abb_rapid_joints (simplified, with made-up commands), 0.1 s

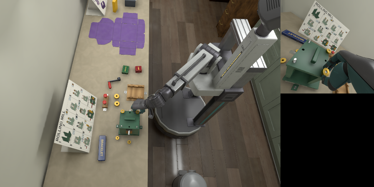R joints -45 96 80 -31 -78 64, 552 380 176, -2 2 -100, 95 -30 -2, 18, tips 15 31 121, 24 63 123, 6 64 122, -8 28 65, -17 31 57. Torso joints 704. Base. Camera 623 869 1370, -7 -47 -88, -100 3 6
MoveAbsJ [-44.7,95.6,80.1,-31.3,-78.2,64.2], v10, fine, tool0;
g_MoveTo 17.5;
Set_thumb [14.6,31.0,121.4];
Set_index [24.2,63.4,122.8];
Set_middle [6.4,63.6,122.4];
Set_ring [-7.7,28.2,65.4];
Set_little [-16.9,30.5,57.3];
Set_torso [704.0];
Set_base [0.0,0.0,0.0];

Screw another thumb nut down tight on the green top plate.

MoveAbsJ [-46.7,95.1,130.9,-36.0,-95.3,89.3], v1500, fine, tool0;
g_MoveTo 2.9;
Set_thumb [15.6,39.0,119.4];
Set_index [23.2,58.4,121.8];
Set_middle [6.3,59.6,121.4];
Set_ring [-7.9,27.7,64.8];
Set_little [-16.3,30.8,57.9];
